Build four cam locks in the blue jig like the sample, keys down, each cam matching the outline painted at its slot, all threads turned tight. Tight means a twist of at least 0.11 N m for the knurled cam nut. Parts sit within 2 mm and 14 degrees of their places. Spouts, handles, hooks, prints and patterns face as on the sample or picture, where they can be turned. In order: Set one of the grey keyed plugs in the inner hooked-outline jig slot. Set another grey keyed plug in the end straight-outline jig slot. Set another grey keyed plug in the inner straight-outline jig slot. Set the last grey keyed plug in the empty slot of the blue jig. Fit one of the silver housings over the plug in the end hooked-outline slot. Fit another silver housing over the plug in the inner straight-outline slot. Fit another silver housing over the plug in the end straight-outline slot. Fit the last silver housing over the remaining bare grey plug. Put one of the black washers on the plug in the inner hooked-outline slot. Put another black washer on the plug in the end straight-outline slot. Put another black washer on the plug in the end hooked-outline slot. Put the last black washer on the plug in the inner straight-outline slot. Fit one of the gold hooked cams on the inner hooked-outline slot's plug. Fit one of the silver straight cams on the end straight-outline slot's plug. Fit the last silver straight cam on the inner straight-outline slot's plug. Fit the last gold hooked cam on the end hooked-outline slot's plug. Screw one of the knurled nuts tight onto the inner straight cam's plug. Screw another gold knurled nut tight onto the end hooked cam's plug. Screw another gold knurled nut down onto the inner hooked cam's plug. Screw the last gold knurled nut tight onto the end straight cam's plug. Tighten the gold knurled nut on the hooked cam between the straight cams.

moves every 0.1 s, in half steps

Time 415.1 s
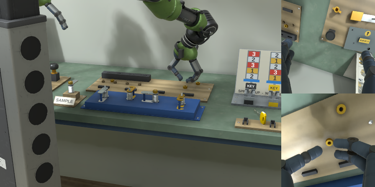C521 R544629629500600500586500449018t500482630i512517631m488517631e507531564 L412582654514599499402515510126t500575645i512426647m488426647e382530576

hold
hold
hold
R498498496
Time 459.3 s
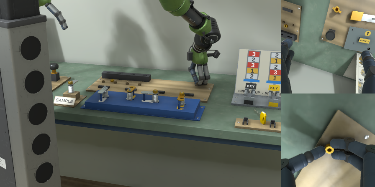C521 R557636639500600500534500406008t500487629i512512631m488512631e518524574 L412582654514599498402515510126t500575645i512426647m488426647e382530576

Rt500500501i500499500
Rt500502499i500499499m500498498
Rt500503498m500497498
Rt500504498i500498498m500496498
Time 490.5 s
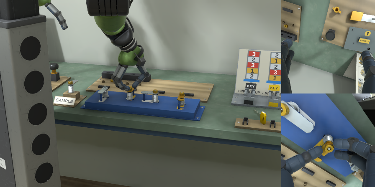C521 R494622589494600497417494445017t500483629i512517630m488517630e485531502 L412582654514599499402515510126t500575645i512426647m488426647e383530576

Rt500502500i500498500m500498500
Rt500502499i500499500m500499500
R500502500t500501500m500499500
Rt500505500i500496500m500495500
hold
Ri500495500
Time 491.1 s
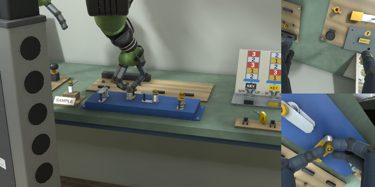C521 R494622589494600497417494445009t500487629i512513630m488513630e485531502 L412582654514599499402515510126t500575645i512426647m488426647e383530576

Rt500505500i500495500m500495500
Rt500499500i500495500m500501500
Rt500499500i500495500
Ri500495500m500501500
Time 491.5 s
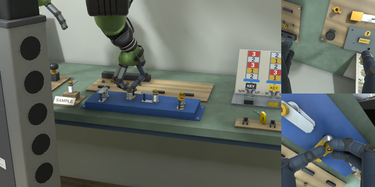C521 R494622589494600497417494445007t500487630i512509631m488513631e485531502 L412582654514599499402515510126t500575645i512426647m488426647e383530576

Ri500495500
Rt500503498i500499499m500498499
Rt500505497i500498498m500496498
Rt500507496i500497497m500495497
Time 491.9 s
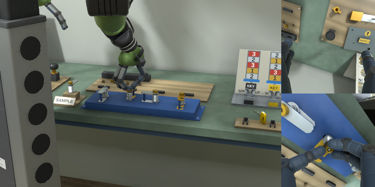C521 R494622589494600497417494445005t500488629i512507630m488513631e485531502 L412582654514599499402515510126t500575645i512426647m488426647e383530576

Rt500504498i500498498m500496498
R498500499500520500500
R498500499500548500500
R498500499500586500500
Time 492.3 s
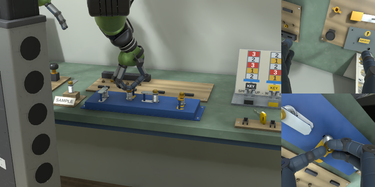C521 R493622589494600498410493457004t500489628i512507629m488513631e486531503 L412582654514599499402515510126t500575645i512426647m488426647e383530576

R501500498498616499500
R501500498498636499500m500495498
R499500497498646499500t500504498m500494497
R498500499498650499500t500505498i500498499
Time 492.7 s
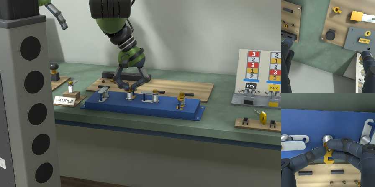C521 R493622589493600503403493525004t500489628i512507629m488513631e486534511 L412582654514599499402515510126t500575645i512426647m488426647e382530576

R498500499497650501500
R498500499497650501500
R498500499497650501500t500504498
R498500499497652501500
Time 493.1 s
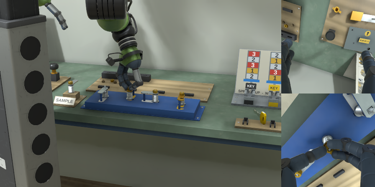C521 R493622589497600507451492587003t500489628i512507629m488513631e483536519 L412582654514599499402515510126t500575645i512426647m488426647e382530576

R498500499497652501500
R498500499497652501500
R498500499499650502500
R498500499499650502500
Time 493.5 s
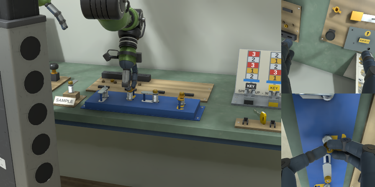C521 R493622589502600507518492598003t500489628i512507629m488513631e481536522 L412582654514599498402515510126t500575645i512426647m488426647e382530576

R497500501499652502500i500498500m500493496
R497500501499652502500
R499500502499652502500
R499500502501638503500
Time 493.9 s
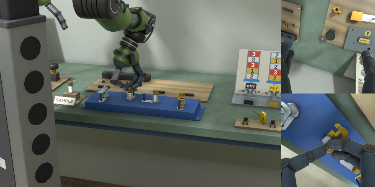C521 R493622589506600504583493555003t500489628i512506629m488513631e477536520 L412582654514599498402515510126t500575645i512426647m488426647e383530576

R500500500501618503500i500499500m500494496
R498498499501582503500t500501499m500497498
R498498499499548502500t500499500i500501500m500501500
Rt500498500i500502500m500502500
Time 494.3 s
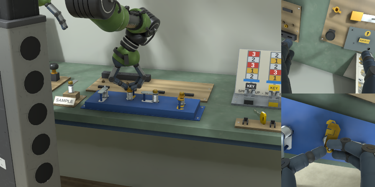C521 R493622589506600500600494505004t500489628i512506630m488514631e474535517 L412582654514599499402515510126t500575645i512426647m488426647e383530576

Rt500496500i500504500m500503500
Rt500495500i500505500m500504500
Rt500496501i500509501m500503500
Rt500497501
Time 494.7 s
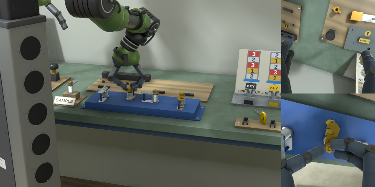C521 R493622589506600500600494503014t500484629i512513630m488517631e473535516 L412582654514599498402515510126t500575645i512426647m488426647e383530576

Rt500498501
Rt500500501i500501501m500498500
R501502498501500503500t500502500i500498500m500498499
R502504497501500506500t500501500i500498500m500498500
Rt500505500i500495500m500495500
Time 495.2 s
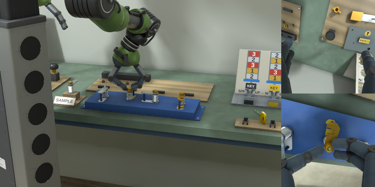C521 R493622589505600500600495503014t500484629i512515631m488516631e473535517 L412582654514599499402515510126t500575645i512426647m488426647e383530576

Ri500495500m500495500
Rt500505500i500495500m500495500
Rt500499500i500500499m500495500
Rt500502499i500498499m500499499
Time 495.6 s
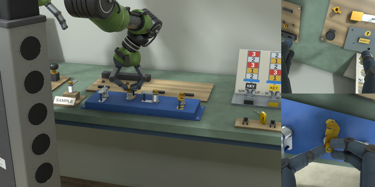C521 R493622589504600500600496503007t500487630i512512631m488511631e473535517 L412582654514599498402515510126t500575645i512426647m488426647e383530576

Rt500508495i500494497m500495497
Rt500512492i500491495m500493495
R498500499500502500500t500511493
R498500499500522500500i500490495
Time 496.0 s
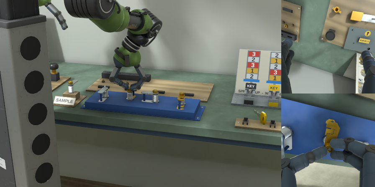C521 R493622589504600500600496502003t500491626i512512631m488510631e473535517 L412582654514599498402515510126t500575645i512426647m488426647e383530576

R498502499500552500500t500506498m500492495
R500502500500576500500i500489494
R498502499500590500500t500507497m500491494
R500502500500596500500i500488493
